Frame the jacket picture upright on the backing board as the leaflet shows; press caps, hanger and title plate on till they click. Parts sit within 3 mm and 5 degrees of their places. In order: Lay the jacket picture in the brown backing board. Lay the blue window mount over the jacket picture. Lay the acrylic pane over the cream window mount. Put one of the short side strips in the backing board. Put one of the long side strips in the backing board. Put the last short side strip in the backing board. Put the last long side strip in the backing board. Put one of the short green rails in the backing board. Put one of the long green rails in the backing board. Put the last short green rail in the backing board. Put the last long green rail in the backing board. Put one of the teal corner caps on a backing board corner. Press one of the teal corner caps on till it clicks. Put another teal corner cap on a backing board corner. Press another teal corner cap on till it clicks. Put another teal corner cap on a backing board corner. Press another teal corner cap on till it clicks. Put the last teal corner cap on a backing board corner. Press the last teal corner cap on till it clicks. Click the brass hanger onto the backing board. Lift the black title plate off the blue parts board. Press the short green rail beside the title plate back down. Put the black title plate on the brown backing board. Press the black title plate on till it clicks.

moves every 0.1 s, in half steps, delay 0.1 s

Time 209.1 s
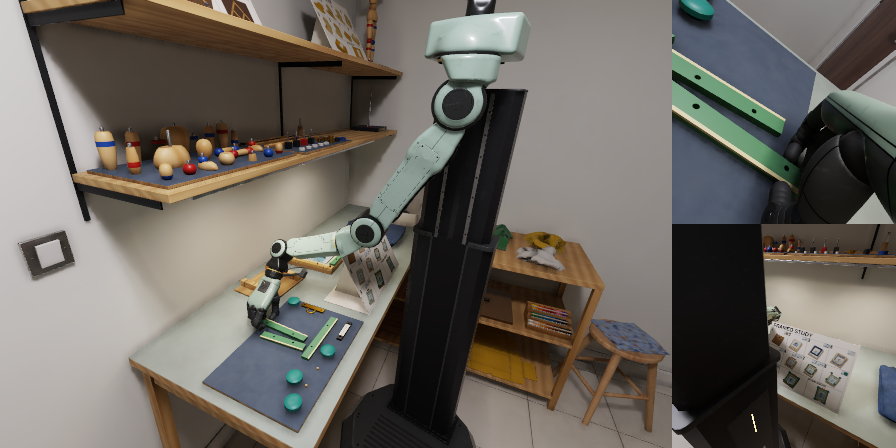C522 R444683465498600498452498412012t522533629i523576630m508552589r487548580e528590467

Rt500504498i500496498m500500499r500500499
Rt501510496i502491495m500500496r500500496
Rt501513494i502487493
Rt501512495m500500496r500500496
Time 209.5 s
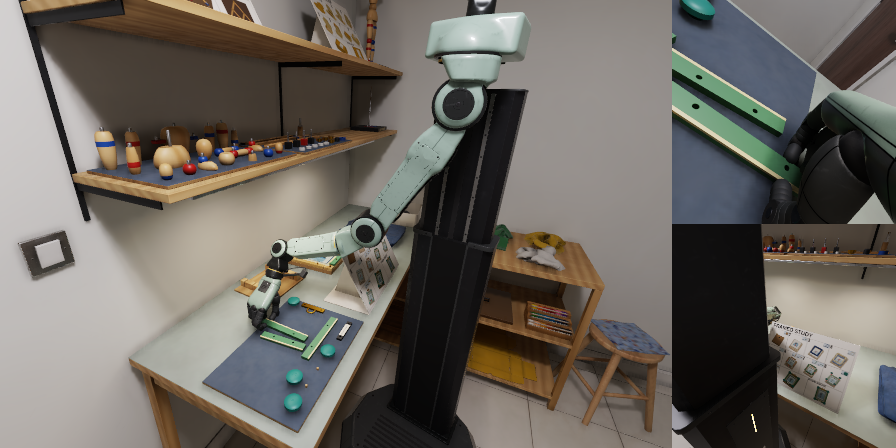C522 R444683465498600498452498412010t523535628i524575630m508553587r487549577e528590467

R500498500t501514495i502486494m500500496r500500497
R502488499m500500496r500500497
R500472500i503485493m500500496r500501497
R499456504500506500500
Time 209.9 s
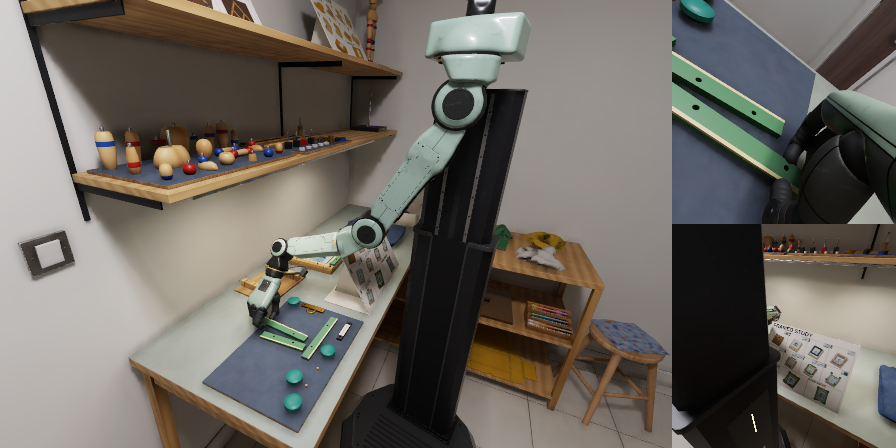C522 R445681465499600499452498412009t522535629i524575631m508553582r487549573e528591466

R498444511500514500500m500500496r500501497
R495436529500530500500
R491428549500546500500m500501497r500501497
R490426571500562500500
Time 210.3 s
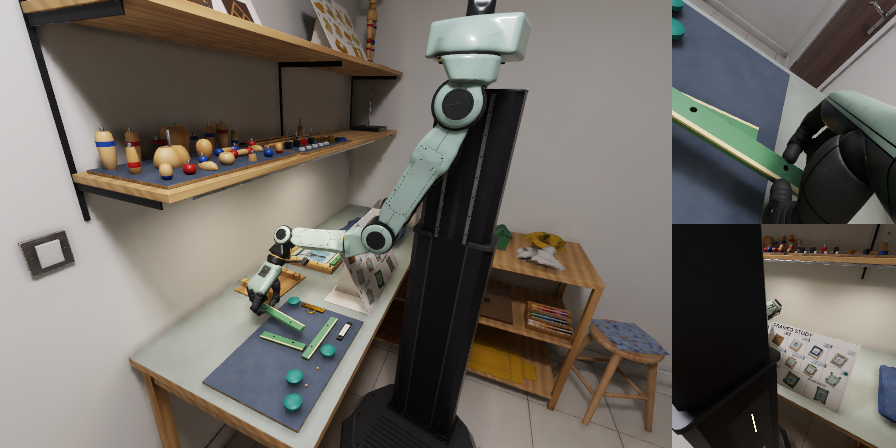C522 R443668470498600499438498422009t522535629i524575631m508553577r487550570e536594464

R491426585502572499500
R491430592499576498500r500501499
R490432596499574498500
R490440590500566500500
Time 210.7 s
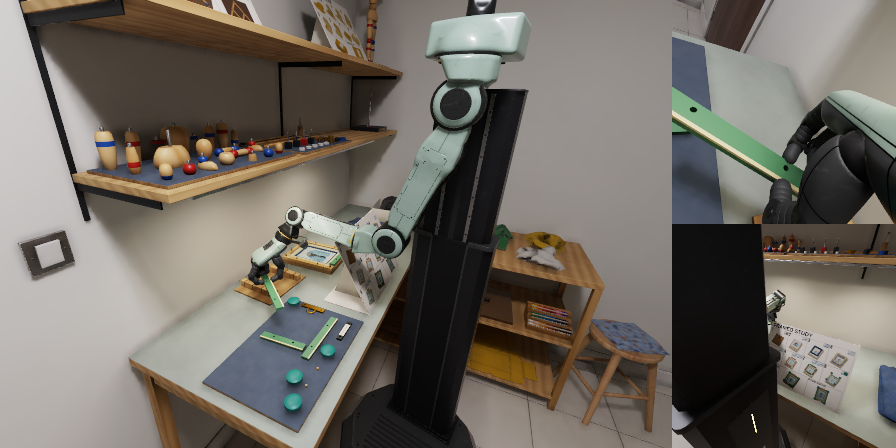C522 R441653489499600500406499465010t522535629i524575631m508554576r486551568e544598464

R494448582500560500500
R494458570502552499500
R494464557502542499500
R496472544502530499500
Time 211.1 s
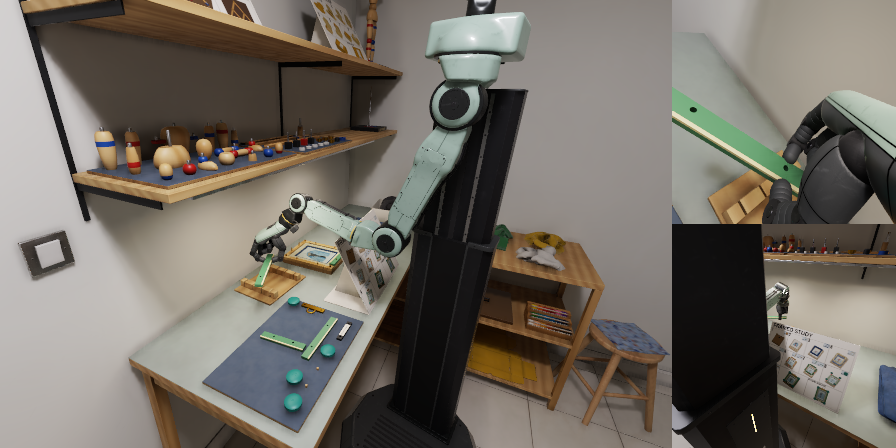C522 R440642505499600500400499507010t522535629i524575631m508554576r486551567e545597465

R498482530502522499500
R499492515503512501500
hold
R500500500500500500500
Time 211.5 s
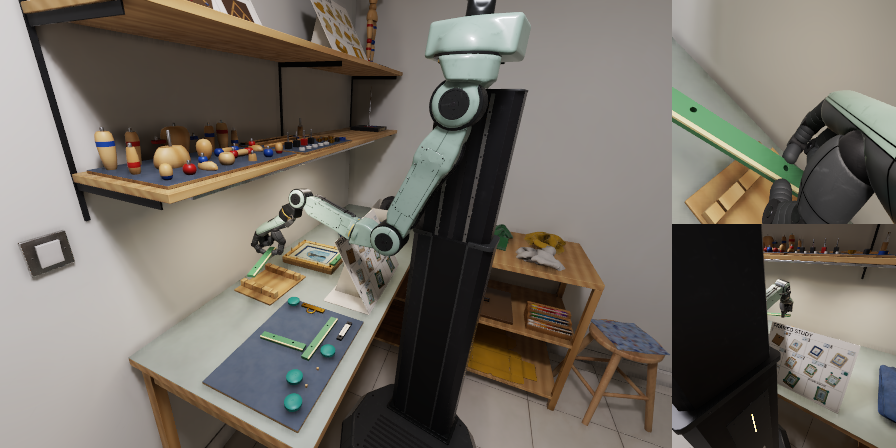C522 R439639511499600501402499520010t522535629i524575631m508554576r486551567e543597466

hold
hold
B501500494
R502498499 B504500485
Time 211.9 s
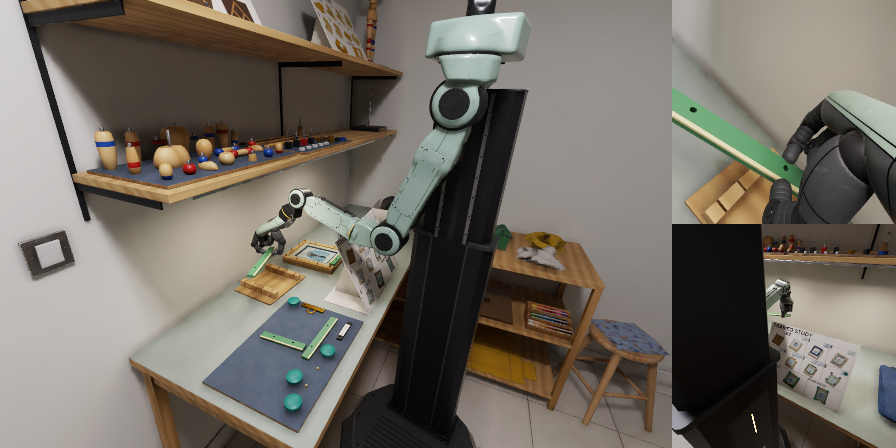C522 R439639511499600500402499520010t522535629i524575631m508554576r486551567e543597466

B507500474
R500500500 B509500464
B510500455
B512499448
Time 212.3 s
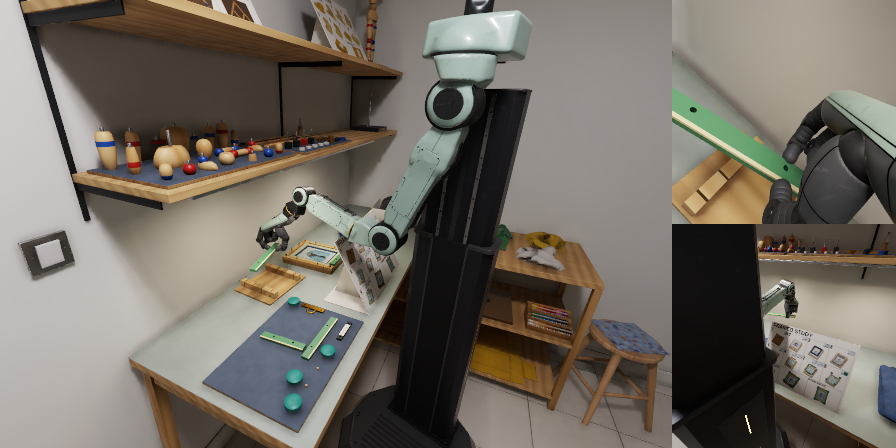C522 R442639521499600501404499529010t522535629i524575631m508554576r486551567e542597467

R501500502 B513499442
R501500502 B514499440
B515499439
B515499439
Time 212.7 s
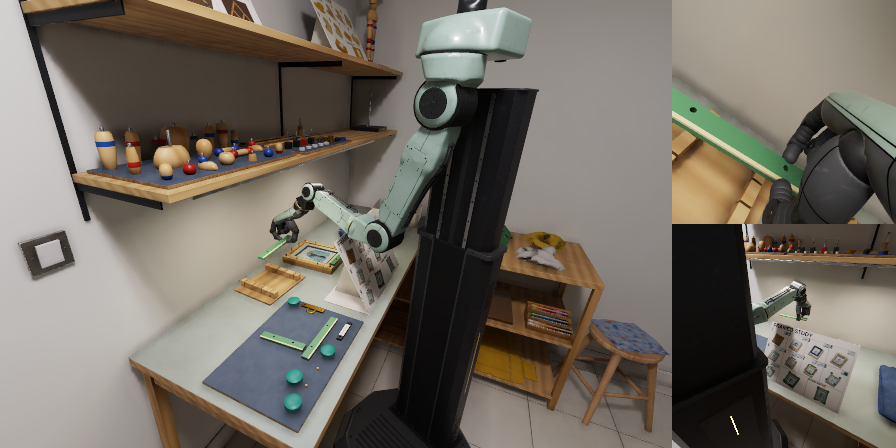C522 R451639542499600501411499546010t522535629i524575631m508554576r486551567e540597470

B514499442
B513499447
B511499453
B509499461
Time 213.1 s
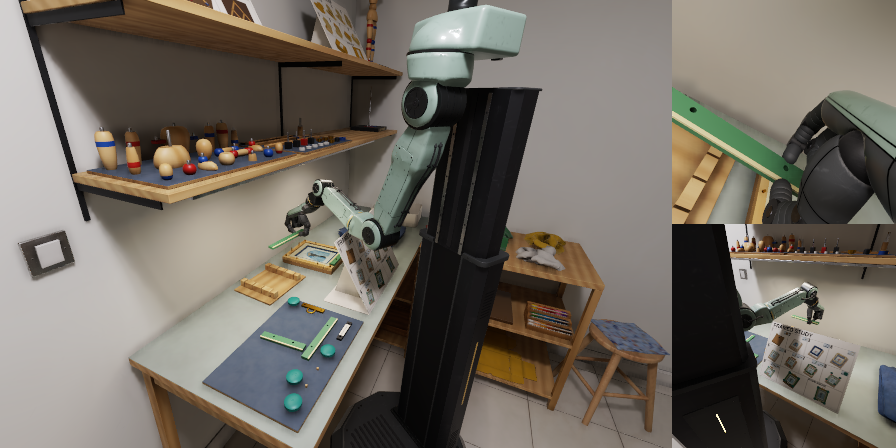C522 R462639559499600501420499560010t522535629i524575631m508554576r486551567e537597474

B507500470
B505500481
R499498499 B502500491
R497498497
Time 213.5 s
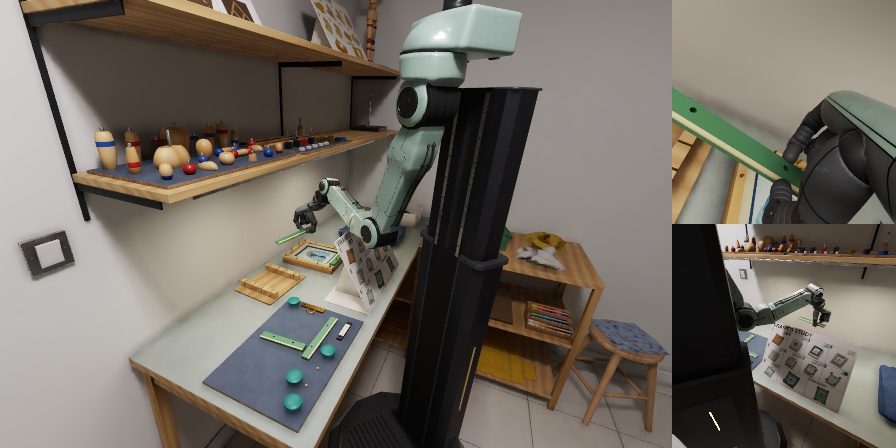C522 R469639567499600501425499567010t522535629i524575631m508554576r486551567e536597476

hold
R501500498
hold
hold
R506504508500508500500
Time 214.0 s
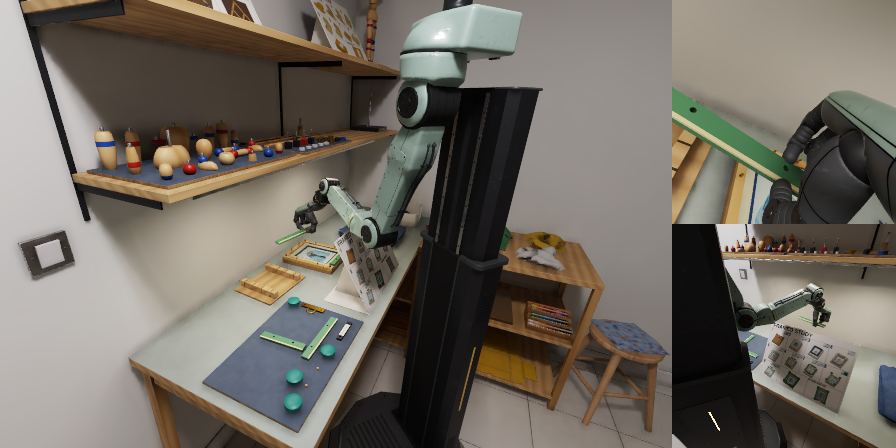C522 R469639567499600501426499567010t522535629i524575631m508554576r486551567e536597476

R514510520500516500500
R523514531500524500500
R530518539498532499500
R536524550498542499500
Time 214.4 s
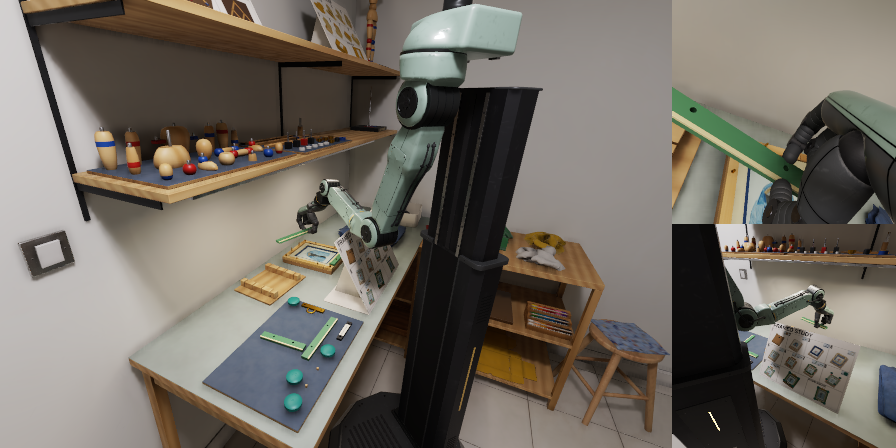C522 R471641571499600501433499575010t522535629i524575631m508554576r486551567e536597476

R544528559498550499500
R553534570500558497500
R559540575500564497500
R560542574501564498500
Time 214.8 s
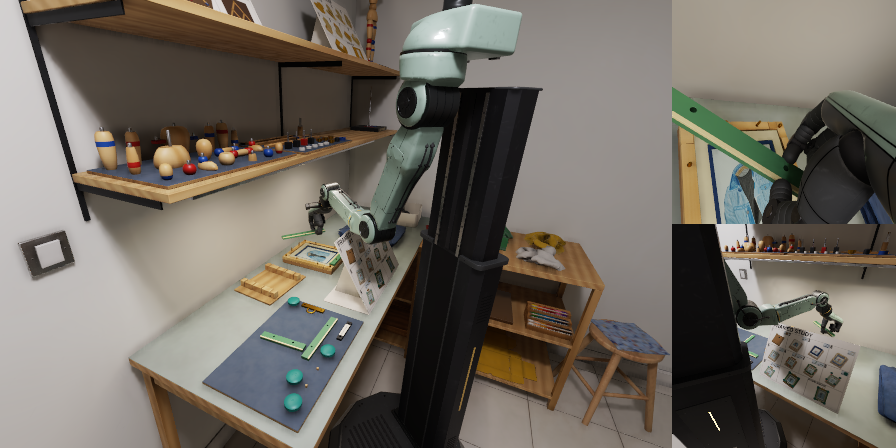C522 R481647584500600499465502594010t522535629i524575631m508554576r486551567e535595481

R561544567501564498500
R556544552501558498500
R549544541503552500500
R543546527504544498500t502514494
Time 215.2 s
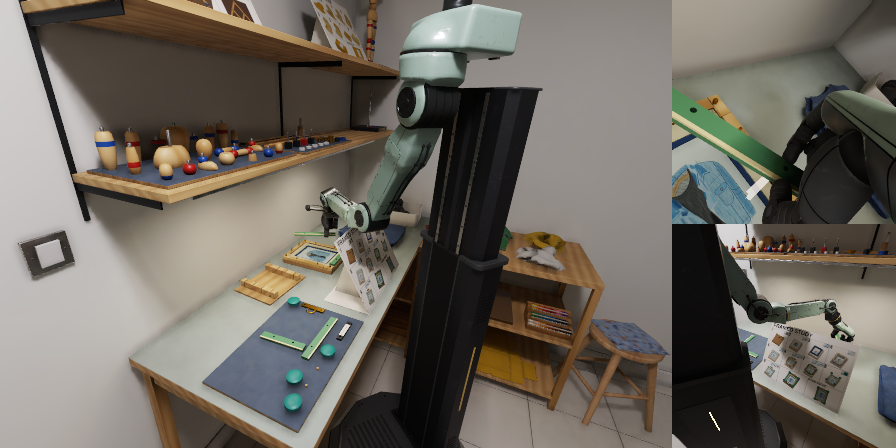C522 R494657598500600497512503599010t522535629i524575631m508554576r486551567e531589491

R535546518504534498500
R523544510504524498500
R514538505503514500500
R507528501501508498500
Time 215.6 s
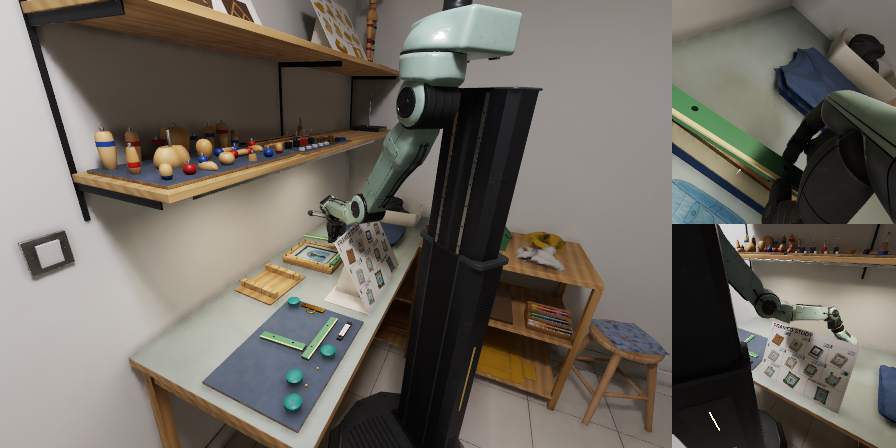C522 R501667603499600499538501592010t523535629i524575631m508554576r486551567e529584499

R503520500
R500510500
hold
hold
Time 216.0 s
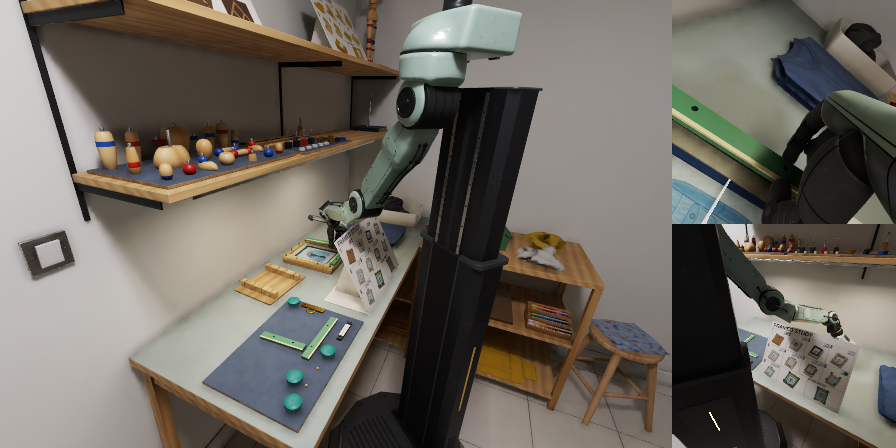C522 R502672603500600500541500591010t523535629i524575631m508554576r486551567e527582501

R501500498
R503504500503500503500
R507508501506500505500
R507508501505500504500
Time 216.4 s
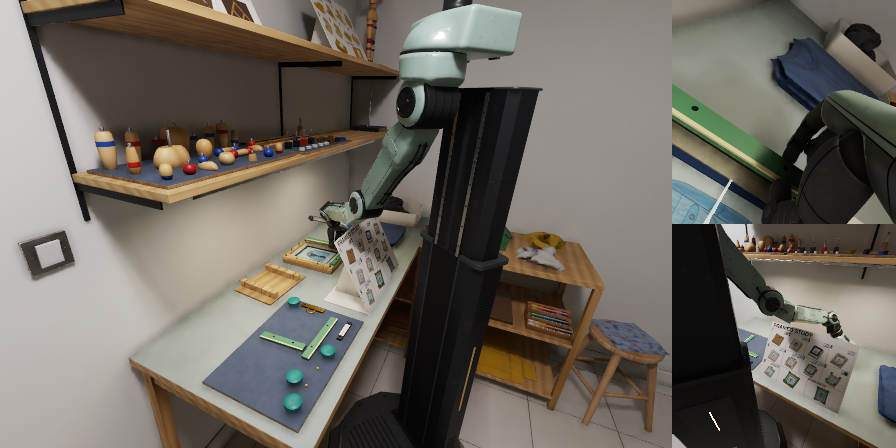C522 R503673603499600501541499591010t523535629i524575631m508554576r486551567e528583501

R503504500503500503500
R500504500
R500508500
R500508500
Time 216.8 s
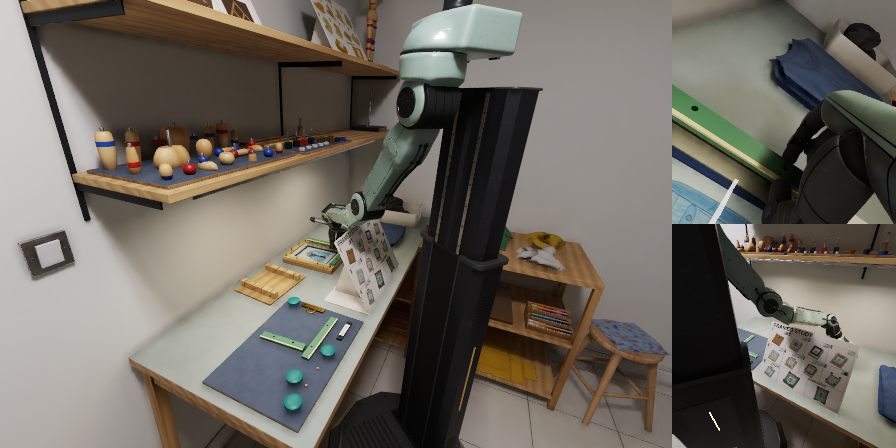C522 R503674604497600503541498591010t523535629i524575631m508554576r486551567e529584500

R500508500
R500506500
hold
hold
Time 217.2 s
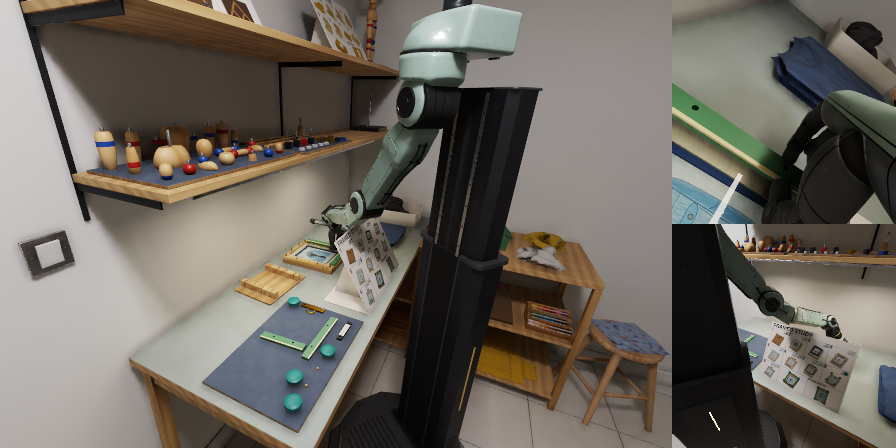C522 R503676604497600503541498591010t523535629i524575631m508554576r486551567e528583501

R500502500t501510496i501489495
R500506500t500504499i500496499
Rt500499500i501500500
Ri500501500
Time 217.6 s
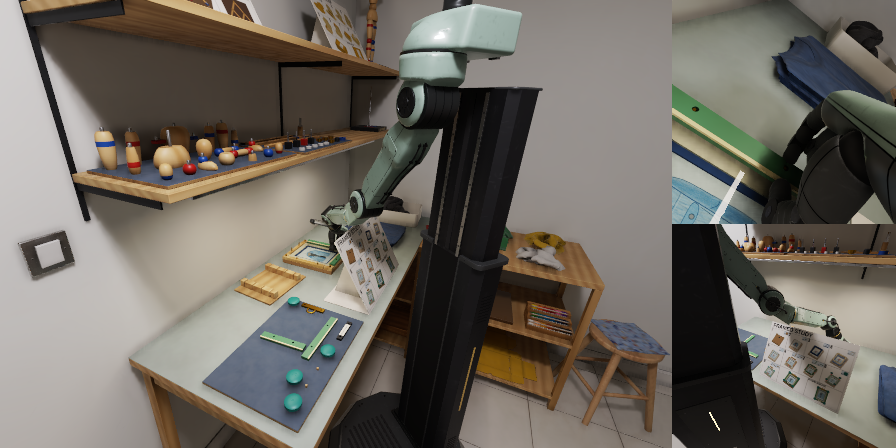C522 R503677604497600503541498591010t523535629i524575631m508554576r486551567e528582502

Rt500499500
R500498500t500499500i500501500
R500494500t500497499i500503499
R498490499t500493499i499508499m500499504r500499503
R500482497t500492501i499509499m500499508r500499506
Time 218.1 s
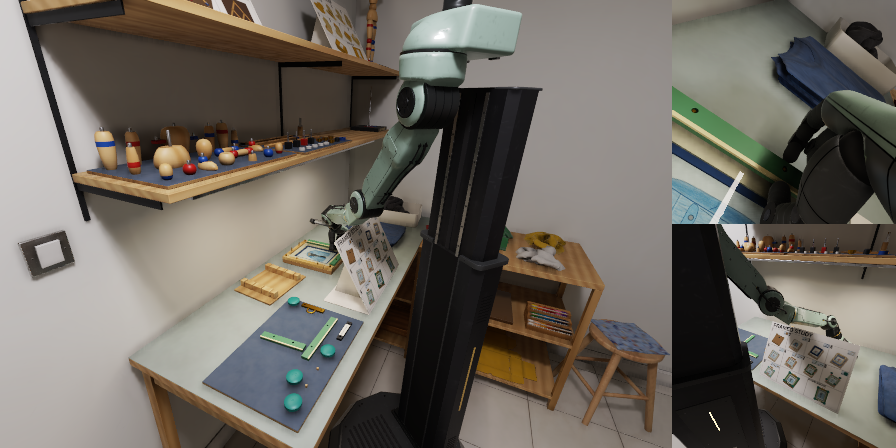C522 R503676604497600503541498591015t523532628i524579631m508554576r486551567e528582501

R498470499t499496500i499506500m500498509r500499506
R492458493498504499500t499500500i499502500m500500507r500499507
R479450487497508497500m500500505r500499506
R460448476496512499500m500501503r500499505
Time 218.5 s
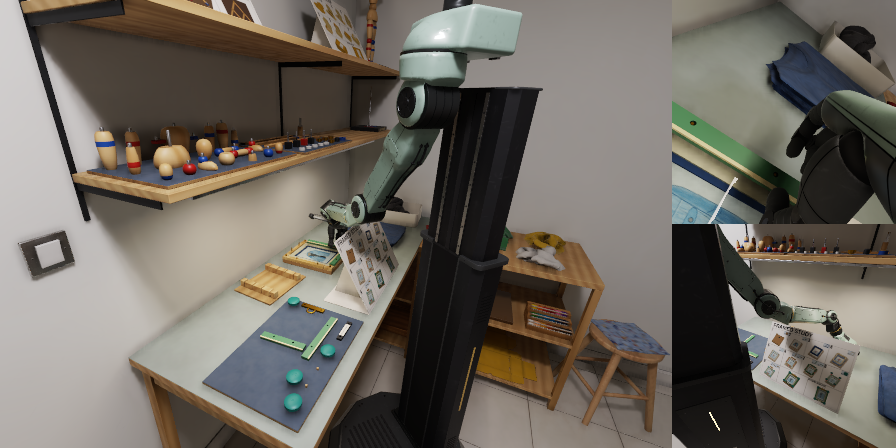C522 R502668603497600503543499590024t522526629i522586630m508552587r487550576e529585498

R442450463494518498500
R428454445493522496500m500500501
R420458430494524498500
R425466416497520497500
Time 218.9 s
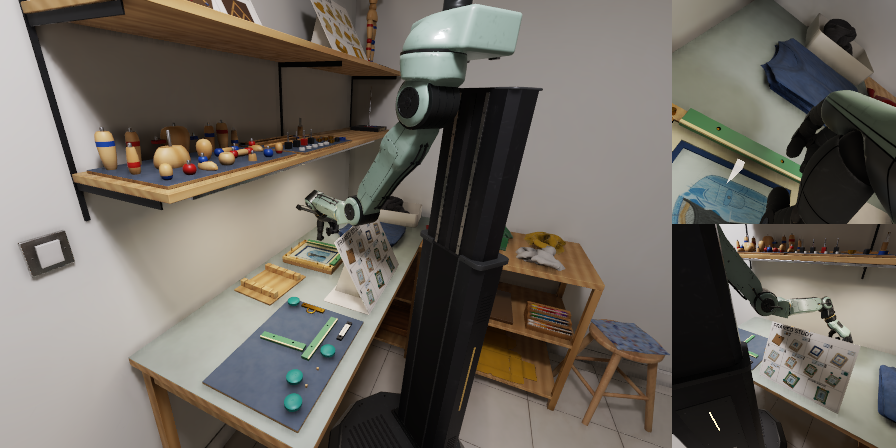C522 R489657593499600500555501583023t522527629i522586630m508552589r487549580e523585494

R434470405497514497500
R442476396498510499500
R448482393500508500500
R454488388
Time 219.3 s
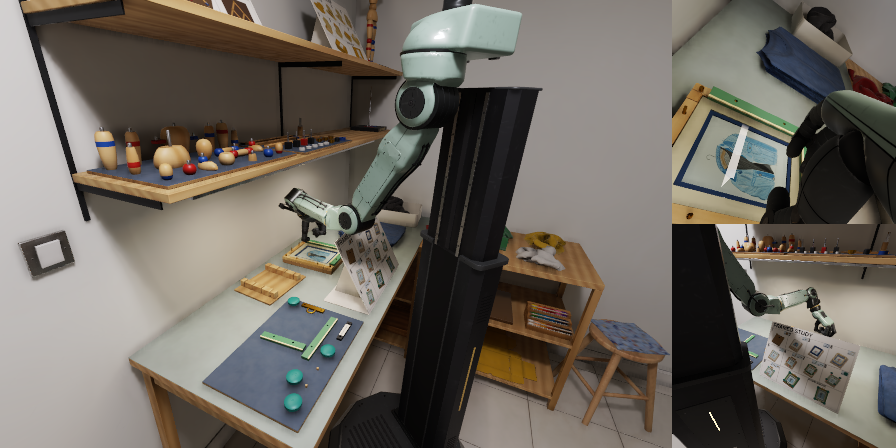C522 R475651571500600500564500577023t522527629i522586630m508552589r487549580e518589484

R461494386500502497500
R468502384500498497500
R472508383500496500500
R477512381499494502500
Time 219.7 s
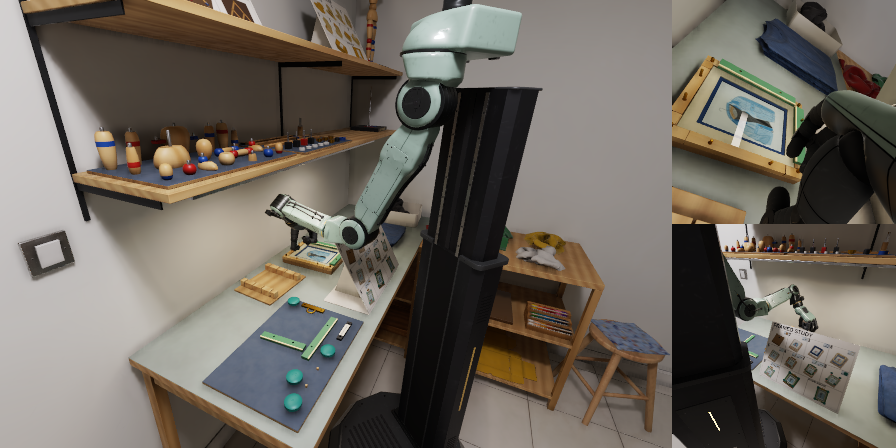C522 R467650546500600502564498577023t522527629i522586630m508552589r487549580e520594470

R482516381497494500500
R487520382497492500500
R488524383499490502500
R492526381499488502500
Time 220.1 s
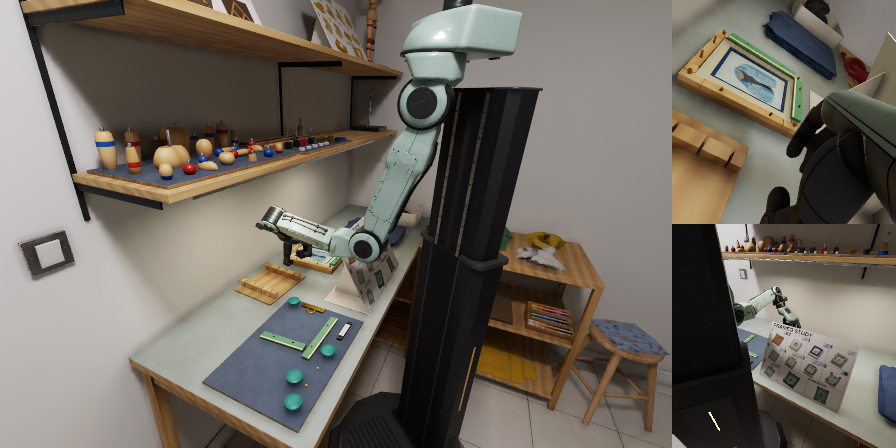C522 R464654520500600502560499580023t522527629i522586630m508552589r487549580e527599458

R495528381497488500500
R496530383497488500500
R495530384497488500500
R495528384497488500500
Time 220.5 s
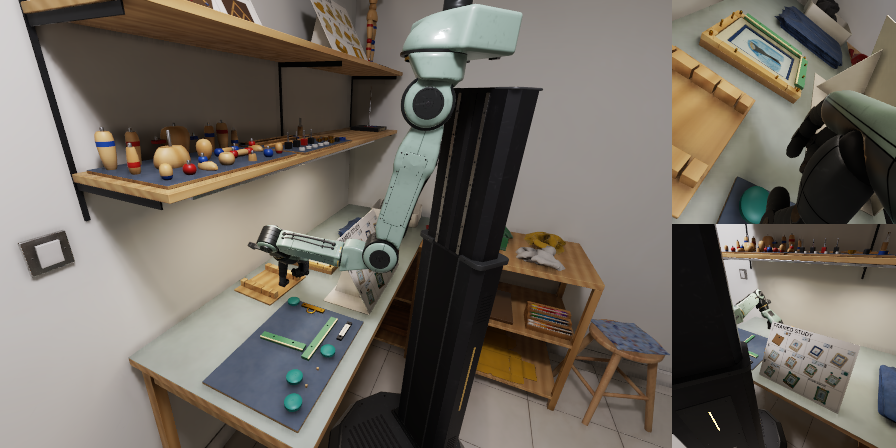C522 R463660494499600502552499585023t522527629i522586630m508552589r487549580e535601449

R495528384497488500500
R500526385497488500500
R500522391496488499500
R496520401496490499500
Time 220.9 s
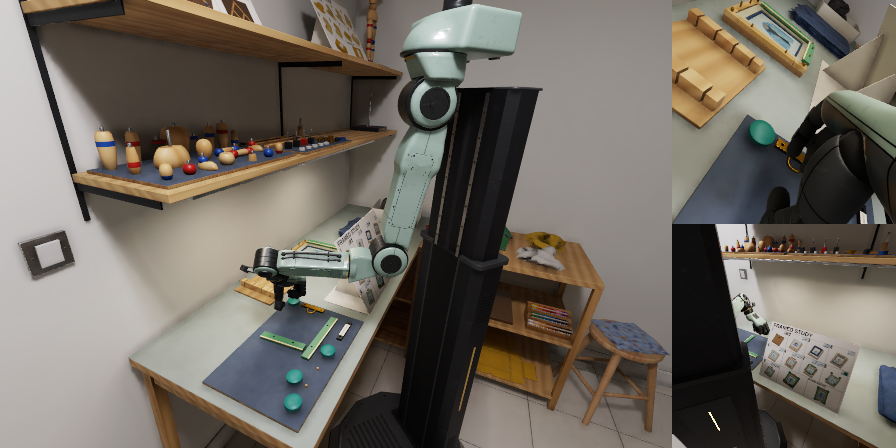C522 R462665469499600502544499590023t522527629i522586630m508552589r487549580e539602444

R496518411497492500500
R498520424497492500500
R499522435497494497500
R498526451497496497500
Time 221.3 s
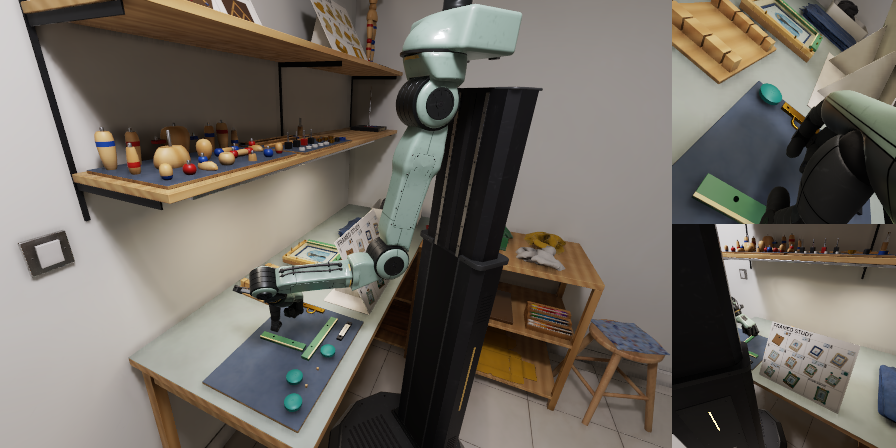C522 R462669450499600501538499592023t522527629i522586630m508552589r487549580e538602441

R499528465497496500500
R499526480
R499522492
R500512497
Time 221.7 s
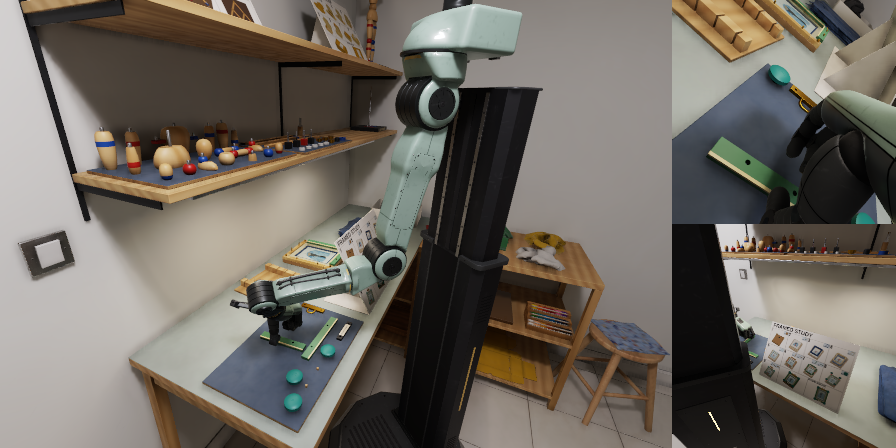C522 R462675444500600501536500593023t522527629i522586630m508552589r487549580e536601439

hold
hold
R500516500t500502500i500498500
R502530501t500505500i500495500
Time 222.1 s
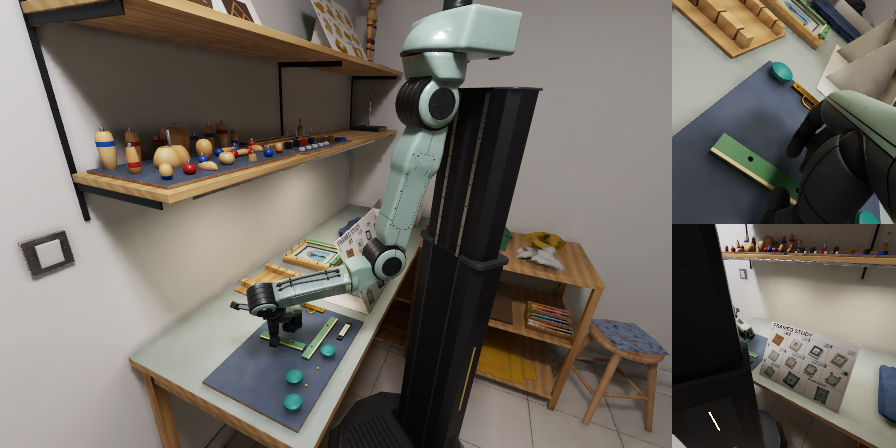C522 R462676443500600500536500593023t522527629i522586630m508552589r487549580e535601439

R502532501
R500526500i500495500
R500516500i500495500
Rt500501500i500495500
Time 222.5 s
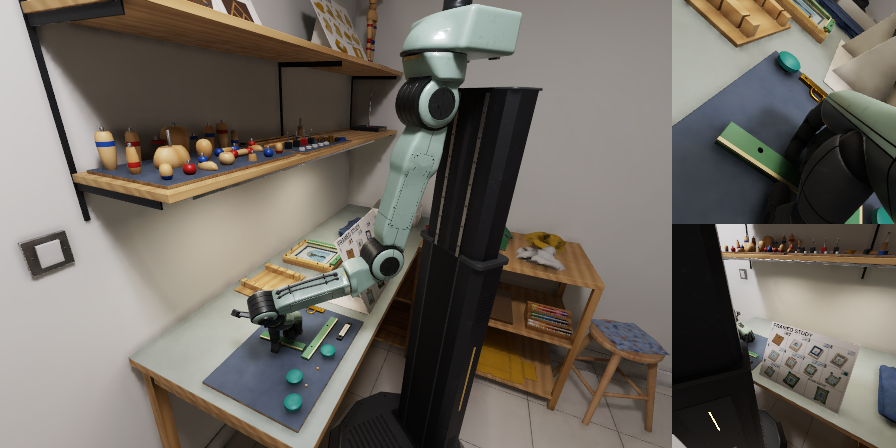C522 R462683444500600500536500593015t522532629i523580630m508552589r487549580e534601439

Rt500502500i500495500
R498502499t500503500i500495500
Rt500501500i500499500
Rt500502499i500498499m500500499r500500499
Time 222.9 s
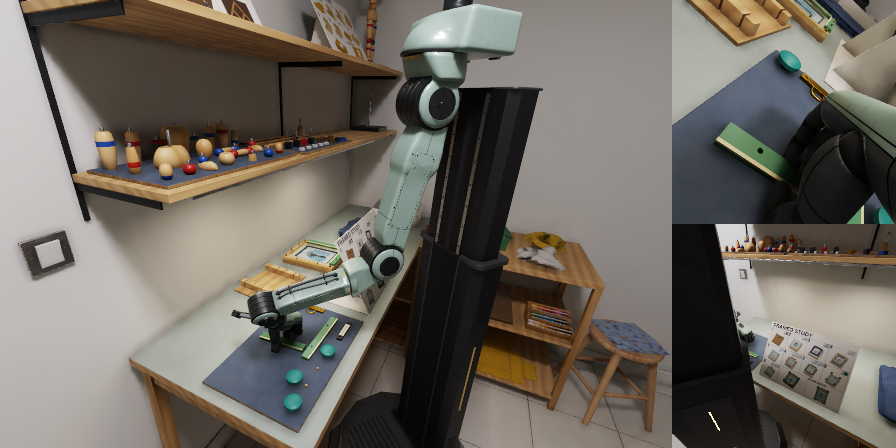C522 R462683444500600500536500593011t522533629i524575630m508552589r487549580e534601439

Rt501504498i501496498m500500496r500500496
Rt501506497i501494497
R500498500m500500496r500500496
R500488500t500506498i501492498m500500496r500500497
R500476500m500500496r500500497
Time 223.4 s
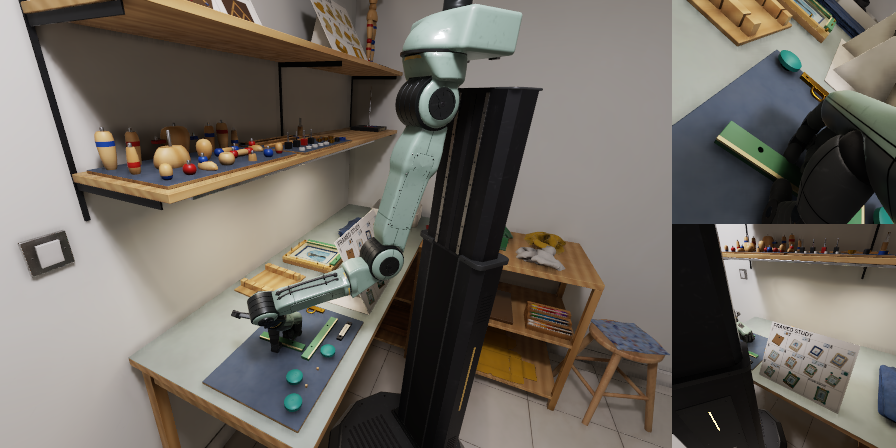C522 R462683443500600500536500593010t523535628i524576630m508552585r487549575e534601439

R498464499500498500500m500500496r500501497
R498454496500492500500m500500496r500501497
R494446489501476498500
R486442482501458498500i501492496m500501497r500501497
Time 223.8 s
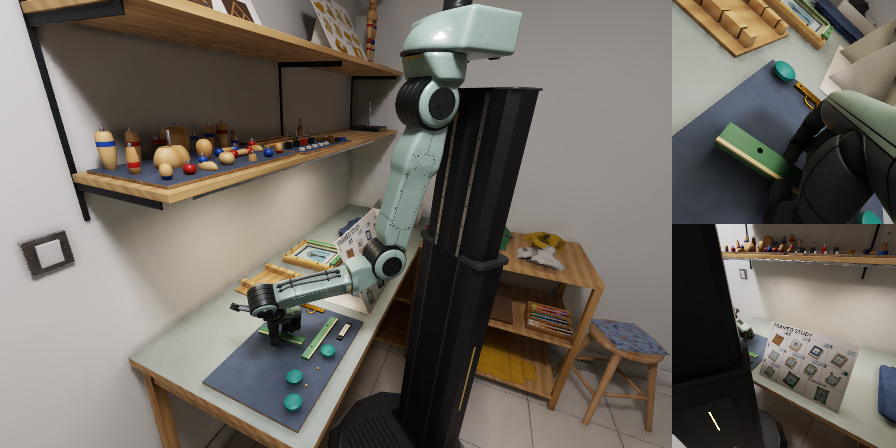C522 R462675443499600500534500594009t522535629i524575631m508552580r487550571e536601439

R481444476500444500500
R480446472500436500500
R477442472500430500500m500501499r500501499
R475438470500428500500
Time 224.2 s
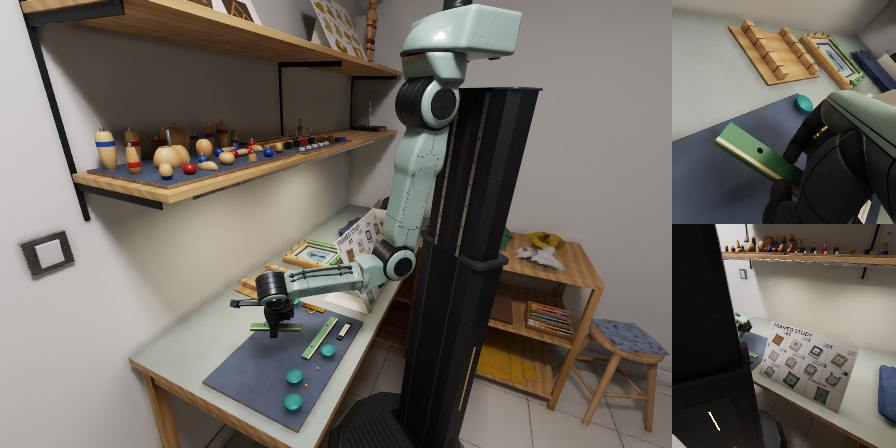C522 R458663438500600500495500600010t522535629i524575631m508553577r487551568e543603441

R478438470500430500500
R478440470499432502500
R480446474499438502500
R482452479499446502500
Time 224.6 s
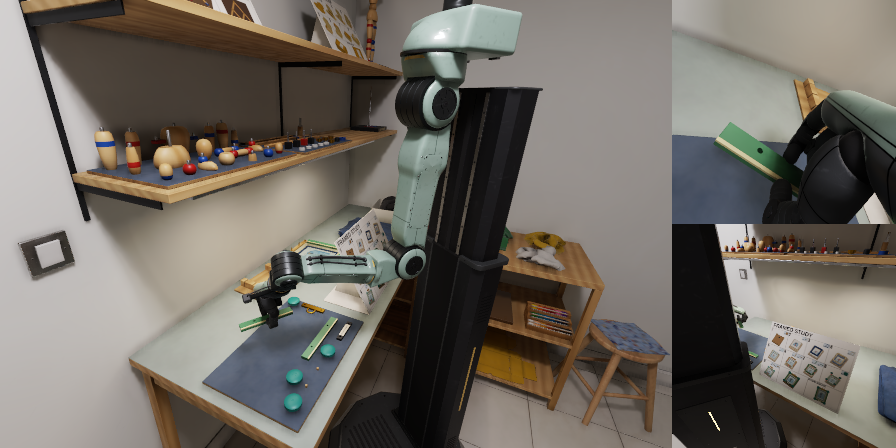C522 R453649431501600500444500583010t522535629i524575631m508554576r487552568e551603444

R485460481499456502500
R489468485502464501500
R491476489500472500500
R494482492499482502500
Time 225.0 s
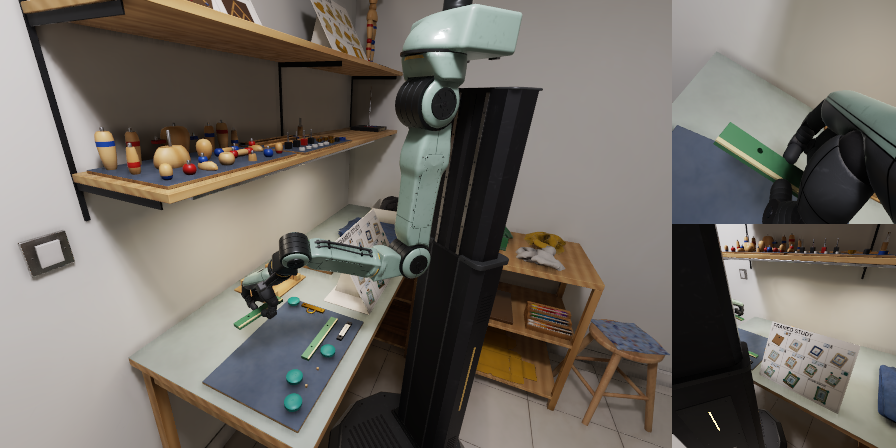C522 R450640427500600501418500558010t522535629i524575631m508554576r487552568e554603445

R495490496499490502500
hold
hold
hold
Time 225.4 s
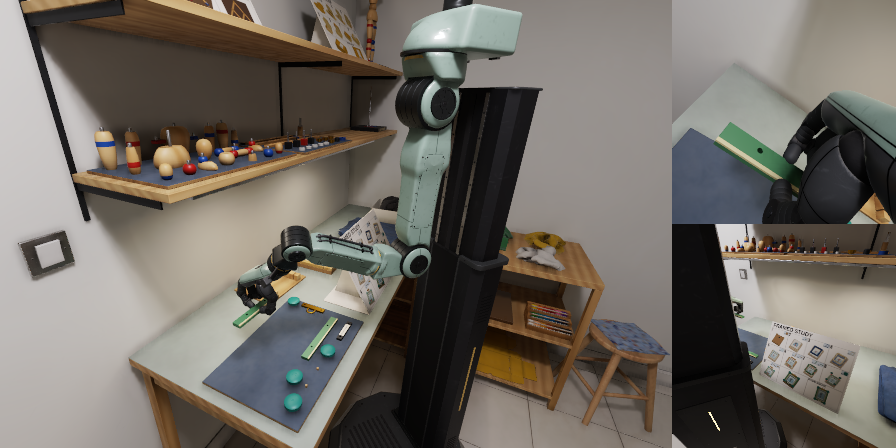C522 R449638426500600500413500550010t522535629i524575631m508554576r487552568e554603446

B500500499
B501500495
B501500489
B501500483
R500500500 B502500477
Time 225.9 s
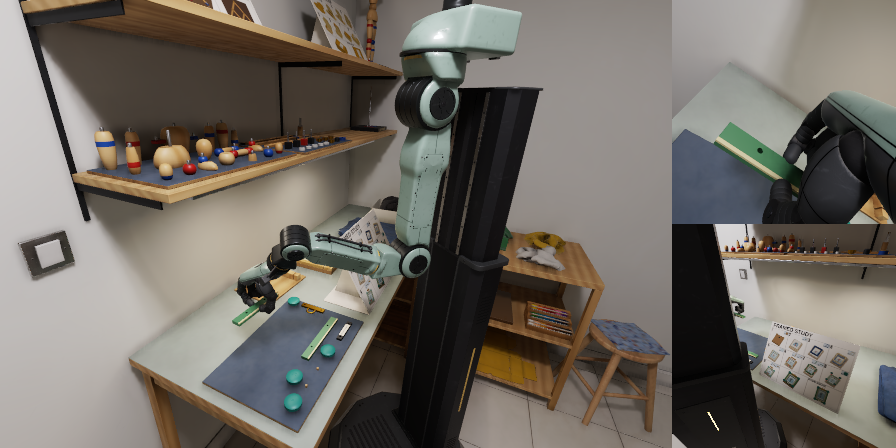C522 R448638428500600500415500552010t522535629i524575631m508554576r487552568e554603446

B503500472
B503500467
B504500463
B505500458
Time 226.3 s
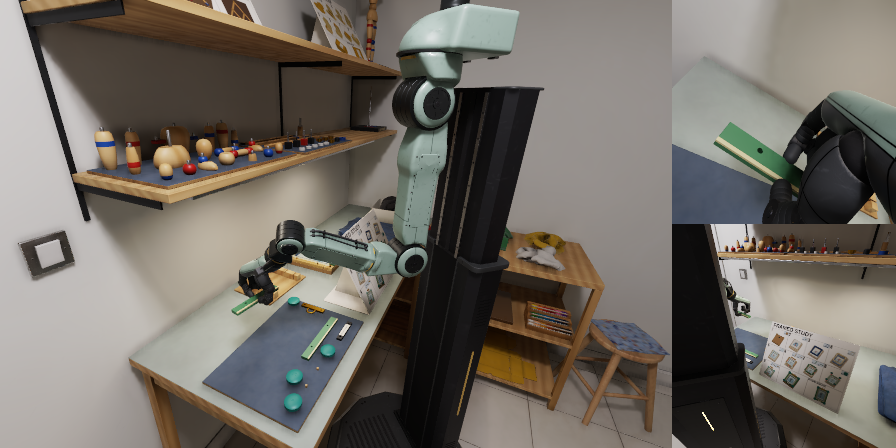C522 R445638439500600500420500560010t522535629i524575631m508554576r487552568e552603447

R499500502 B505500453
B505500449
B505500446
B505500443
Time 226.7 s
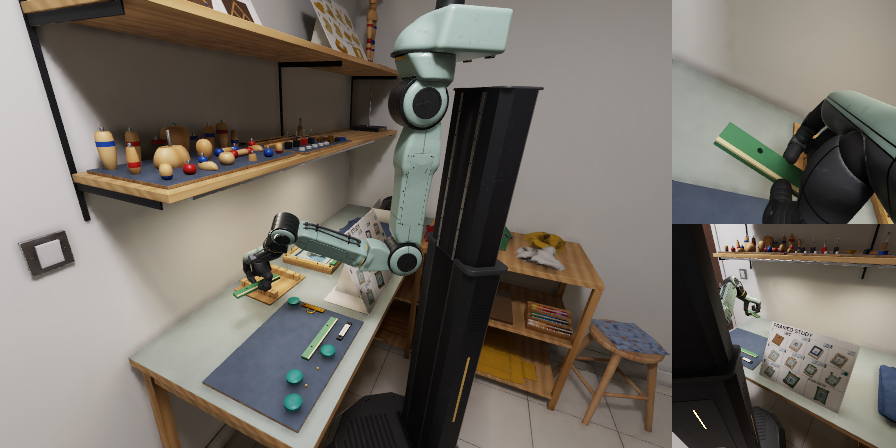C522 R442638458500600500429500571010t522535629i524575631m508554576r487552568e550603449

B506500439
B506500437
B507500435
B507500433
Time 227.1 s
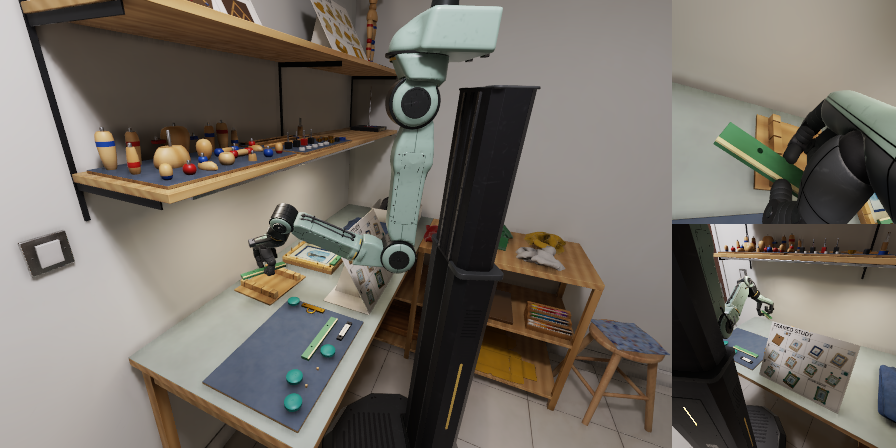C522 R443638481500600500444500583010t522535629i524575631m508554576r487552568e547603452

R501500502 B507500431
B507499431
B507499431
B506499432
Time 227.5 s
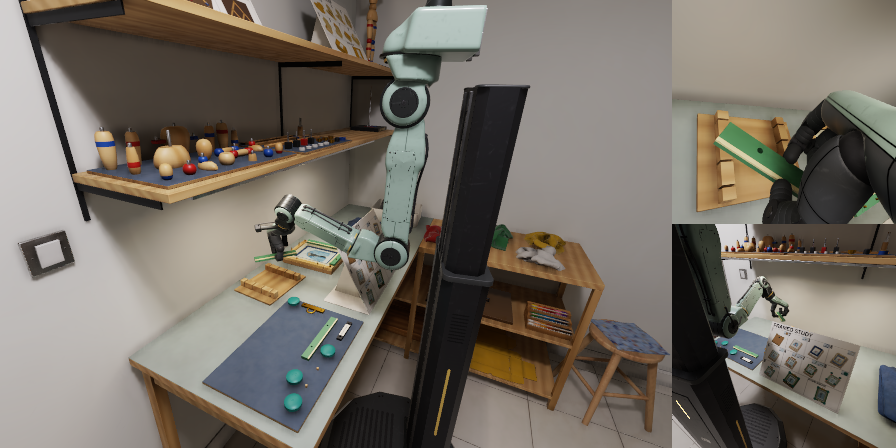C522 R449638507500600500463500593010t522535629i524575631m508554576r487552568e544603456

B506499433
B507499434
B507499435
B506500437
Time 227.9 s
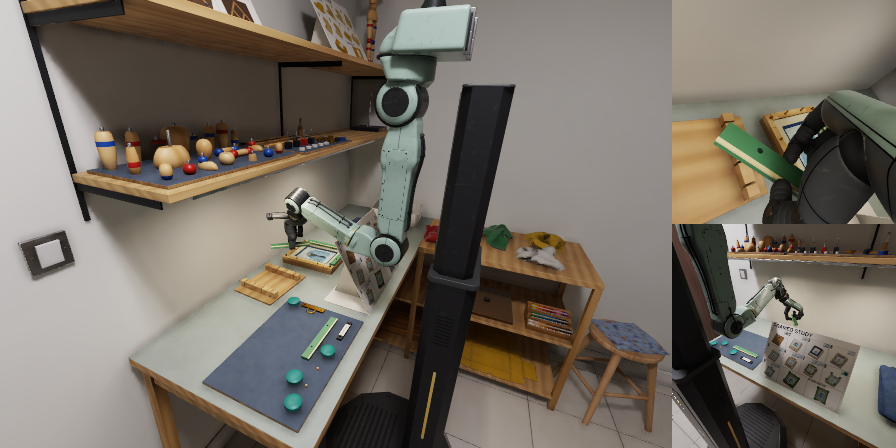C522 R460638530500600500483500599010t522535629i524575631m508554576r487552568e543603461

B506500440
R500498498 B506500443
B506500445
B505500449
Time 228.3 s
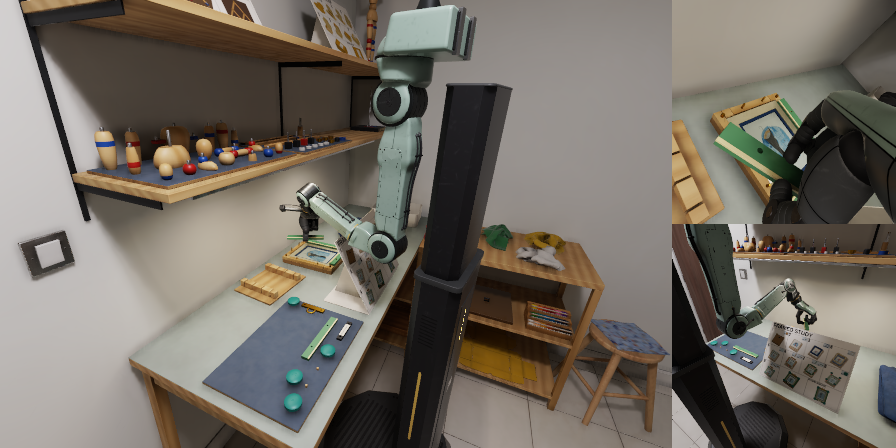C522 R473638548500600500501500600010t522535629i524575631m508554576r487552568e542603465

B504500454
B504500459
B504500463
B503500467
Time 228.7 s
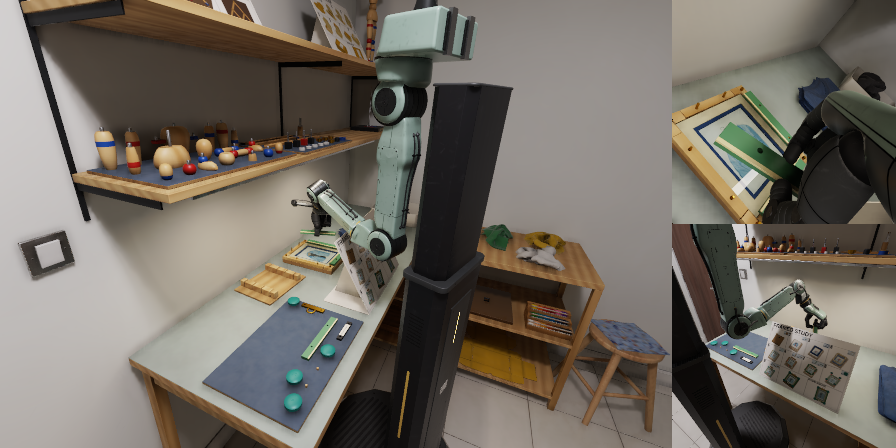C522 R486638560500600500515500599010t522535629i524575631m508554576r487552568e542603469

B503500473
R499500498 B502500478
B502500484
R499500498 B501500489
